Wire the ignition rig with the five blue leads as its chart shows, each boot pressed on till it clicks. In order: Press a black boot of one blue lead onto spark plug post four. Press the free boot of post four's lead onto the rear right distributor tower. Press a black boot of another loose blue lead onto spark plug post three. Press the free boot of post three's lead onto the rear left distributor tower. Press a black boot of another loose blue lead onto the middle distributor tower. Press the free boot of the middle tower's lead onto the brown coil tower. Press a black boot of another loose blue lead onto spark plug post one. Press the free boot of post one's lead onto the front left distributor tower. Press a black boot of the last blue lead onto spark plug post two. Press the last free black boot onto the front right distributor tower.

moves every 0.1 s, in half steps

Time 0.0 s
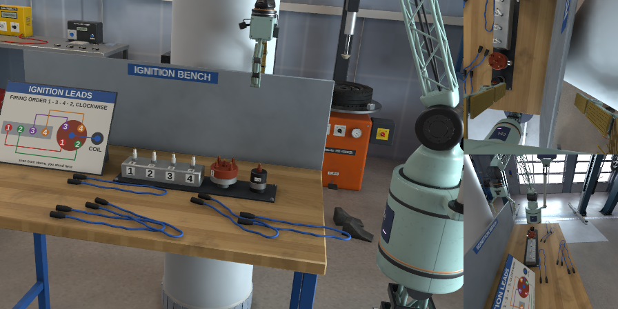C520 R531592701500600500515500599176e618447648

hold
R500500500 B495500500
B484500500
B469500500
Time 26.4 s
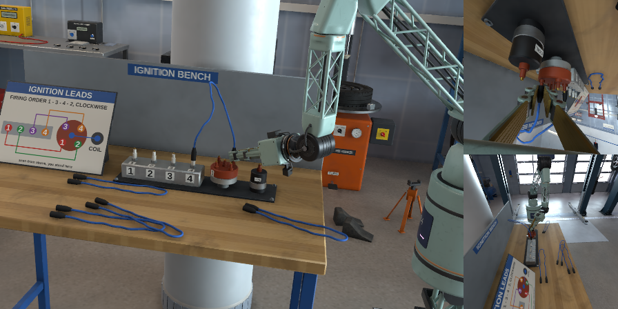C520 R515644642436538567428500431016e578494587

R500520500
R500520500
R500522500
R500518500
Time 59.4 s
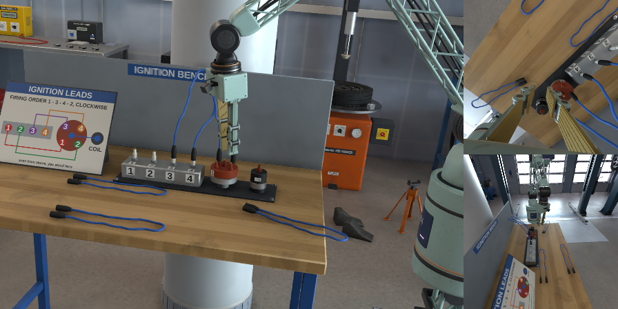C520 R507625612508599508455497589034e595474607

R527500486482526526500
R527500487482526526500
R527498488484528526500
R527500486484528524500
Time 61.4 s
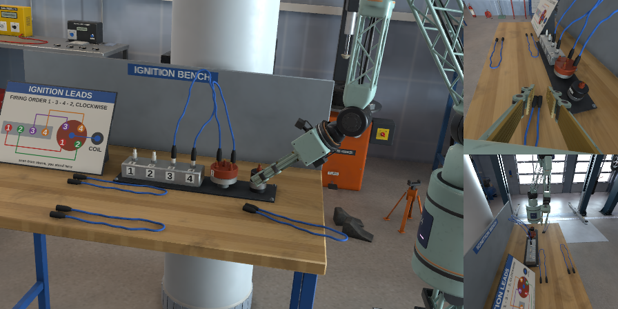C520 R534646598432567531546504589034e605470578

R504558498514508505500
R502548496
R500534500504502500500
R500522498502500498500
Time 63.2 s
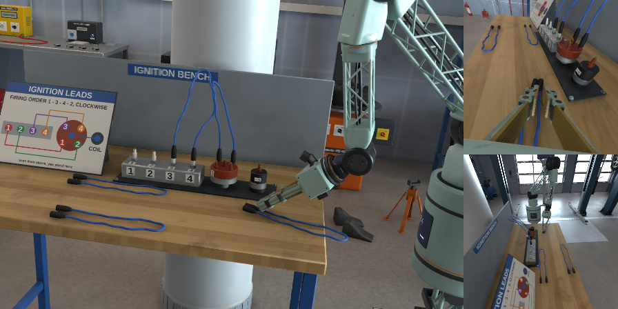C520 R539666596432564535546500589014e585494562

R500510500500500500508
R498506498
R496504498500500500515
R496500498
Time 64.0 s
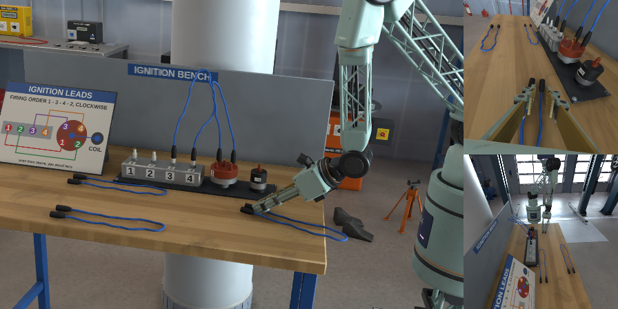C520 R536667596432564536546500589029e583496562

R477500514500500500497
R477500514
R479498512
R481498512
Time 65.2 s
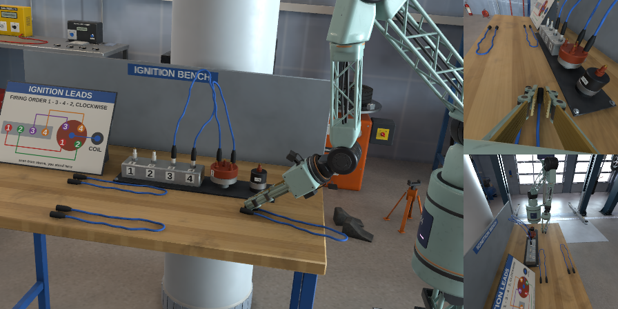C520 R530667600431564535545500589017e581495569

hold
hold
R500490500
R498476502
R494456505498502500500
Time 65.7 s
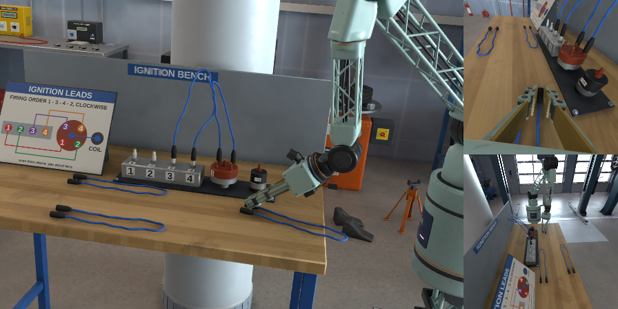C520 R530665600431564535545500589017e583493569

R489444509494500499500
R483442514487496493500
R478446518481492486500
R476452518478488478500
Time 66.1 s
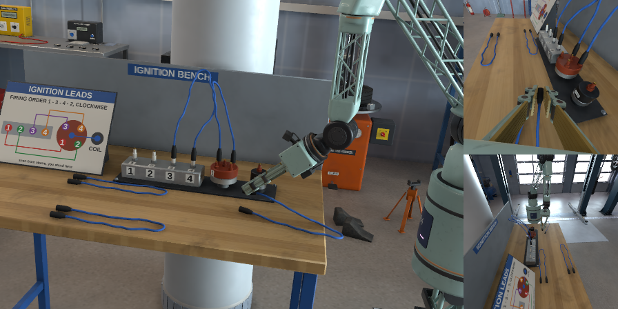C520 R526653603434569529544504590017e594478581

R478458518477482472500
R480464520479478470500
R480466520483474469500
R478468520487472471500
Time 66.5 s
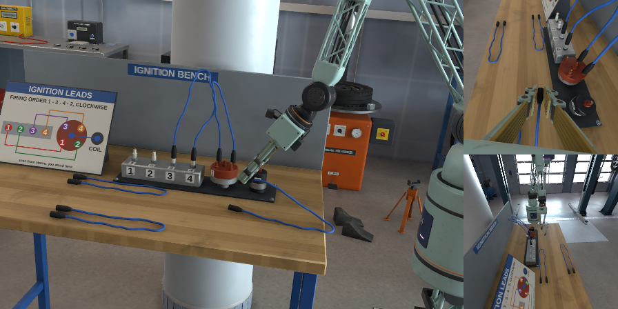C520 R522646607447584512533508594017e608464601

R478470520489472473500
R478472520494470474500
R478472518498470474500
R477474516502470476500
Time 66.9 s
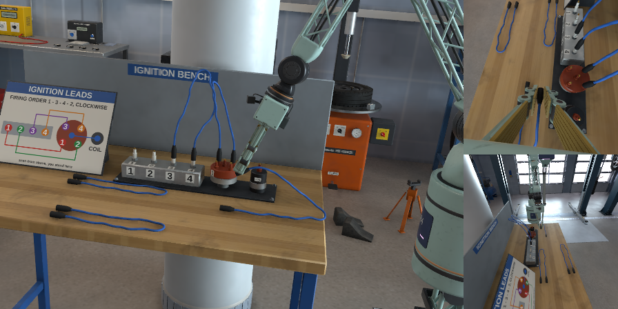C520 R518641611461592499516508598017e612461611

R482480518504472476500
R480482518504472476500
R481480516506472475500
R480482518508472475500
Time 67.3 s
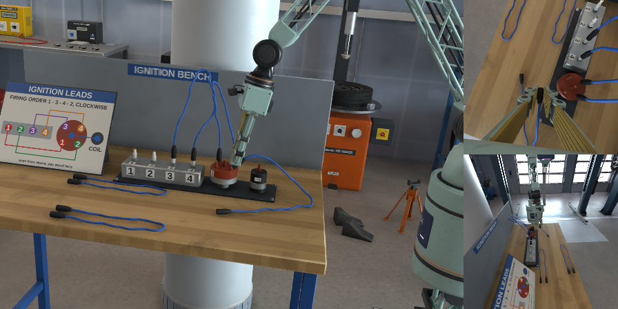C520 R513635614482598495493504600017e608464615

R481482516510472477500
R481484516512472475500
R483482516514474475500
R483484516514474475500
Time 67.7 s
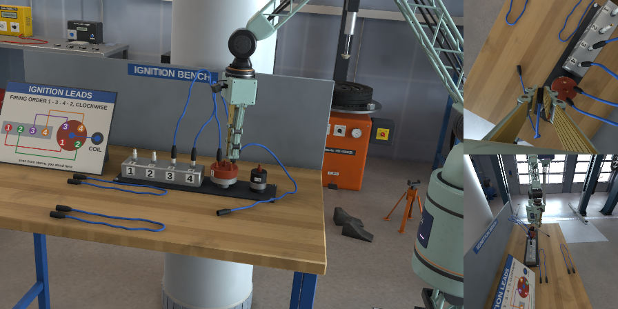C520 R510631618498600499475501597017e600470614

R483484514516474474500
R481486512518476472500
R483486512517478470500
R481486514519480470500
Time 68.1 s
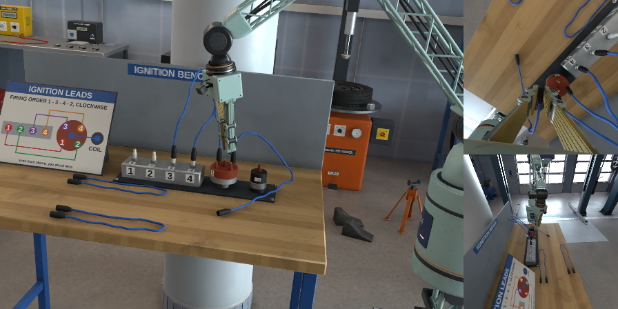C520 R506627621516598510457498590017e589479611

R483486516519480470500
R481488516521482470500
R482488520521484468500
R478492528521486468500
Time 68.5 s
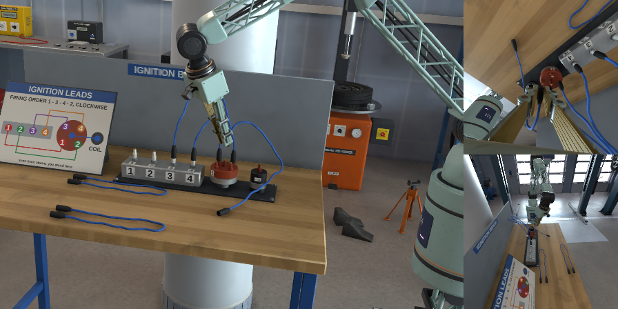C520 R502623626536589527444498583017e577493606

R476500540521490470500
R484518544518496476500
R497538538513500485500
R509546527
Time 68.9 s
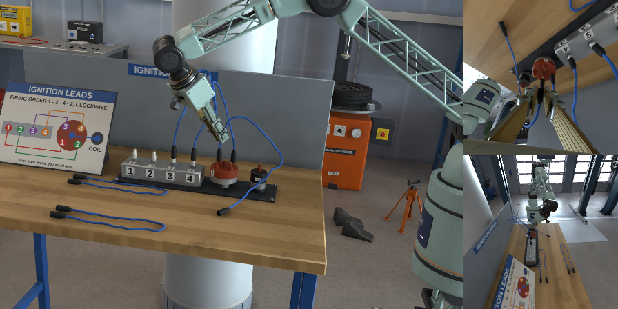C520 R499625634549579537441499581017e565509606

R512544517502498498500
R511532511
R507522505
R504512502
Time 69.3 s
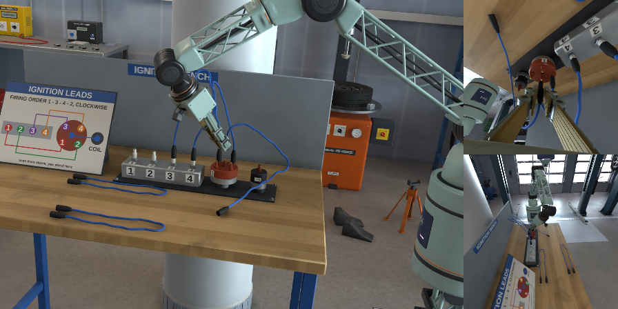C520 R501632637550578538441499580017e563511607

hold
hold
hold
hold
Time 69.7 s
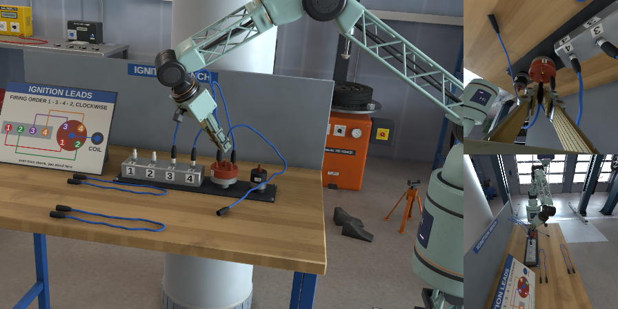C520 R502633637549578538440499580017e564511607

hold
hold
hold
hold
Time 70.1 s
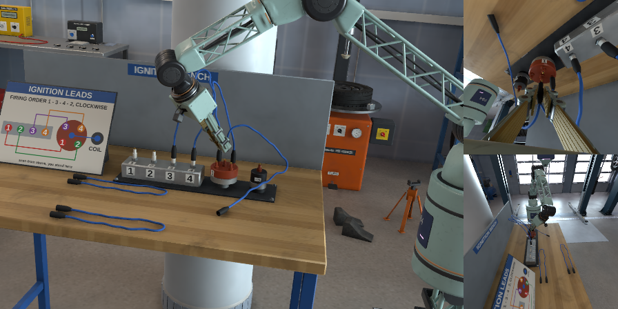C520 R501633637549578538441499580017e564511607

R500510500502500498500
R498522500
R496528500502500496500
R498526500
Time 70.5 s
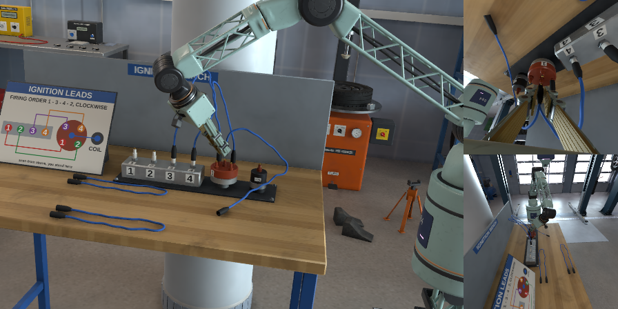C520 R501636637551577538441499580017e561514607

R500522500
R502518500
R500516500
R500516500
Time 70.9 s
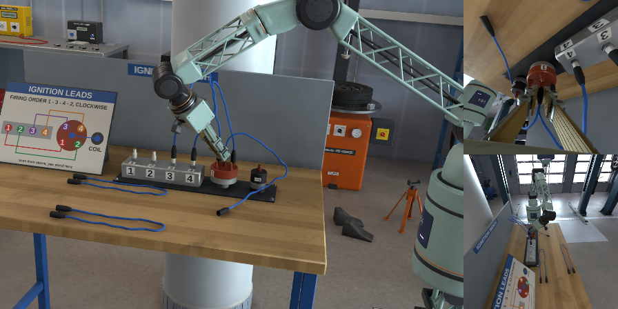C520 R501641637551577539441499580017e560517607

R500516500
R500518500
R500518500
R500522500
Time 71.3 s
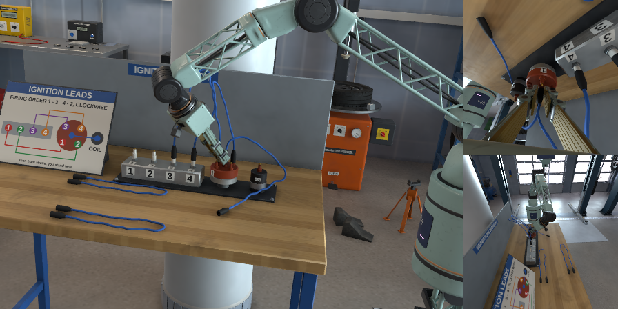C520 R501644637551576539441499580017e559519607

R500522500
R500524502
hold
R500516502
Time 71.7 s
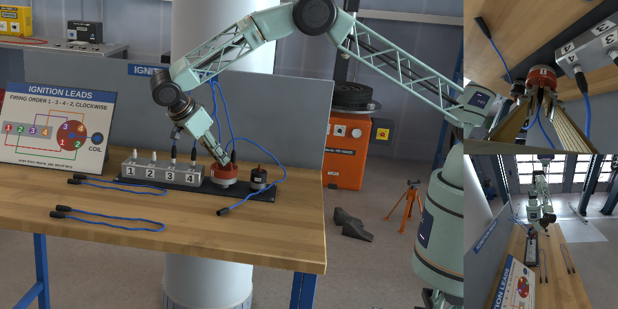C520 R501645637552576539441499581017e558521607

hold
hold
hold
R500512502
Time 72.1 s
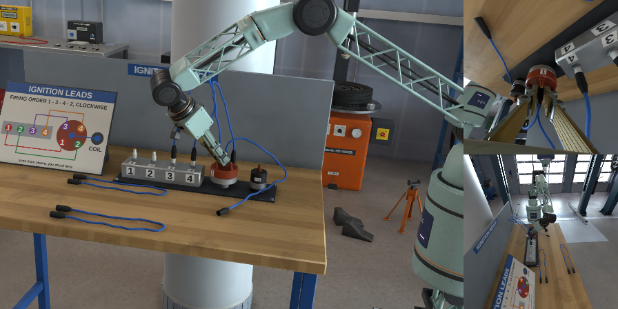C520 R501645637552576539441499581017e558521607

R500506502
R500502502
R500498500
hold
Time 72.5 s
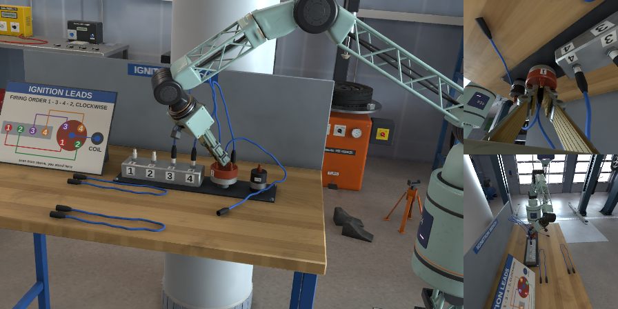C520 R501645637551577539441499580017e559519607

R500498500
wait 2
R500498500500500500510
R500498500500500500507
hold
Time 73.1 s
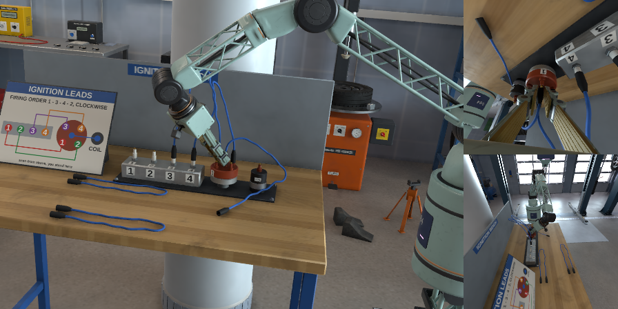C520 R501645637551577538441499580023e559519607

hold
hold
hold
R496496498
R491488495
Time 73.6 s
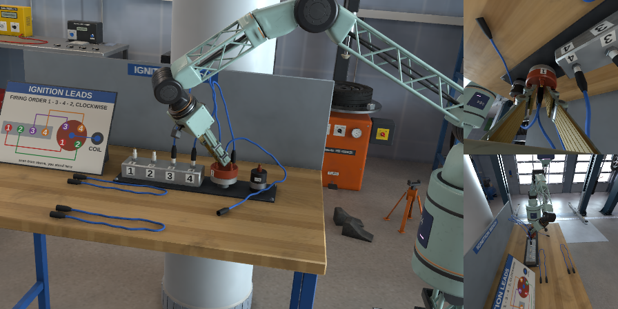C520 R501645637551577538441499580024e559519607

R485476489
R480468484
R472460478
R467450473
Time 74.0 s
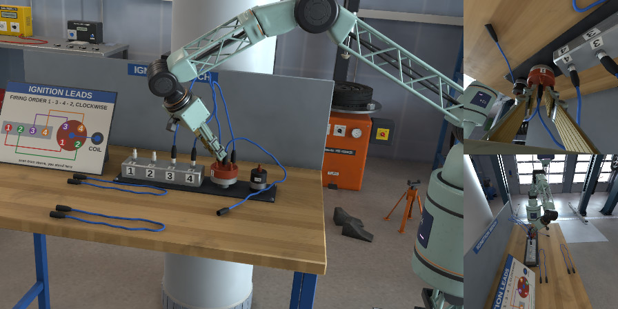C520 R496638634551577538441499580024e559519605

R461438463
R458428454500500500500
R468432441495498507510
R490448431487494515500
